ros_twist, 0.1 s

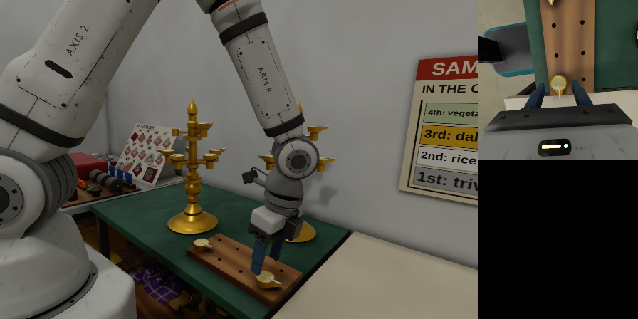R 377 -209 75, 1 20 -98, 100 -7 0, 54. Camera -26 -438 369, 78 59 -20, 61 -79 3

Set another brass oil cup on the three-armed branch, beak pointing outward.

twist: {linear: {x: -0.001, y: -0.002, z: -0.089}, angular: {x: 0.00, y: 0.00, z: 0.00}}
gripper: {position: 0.054}
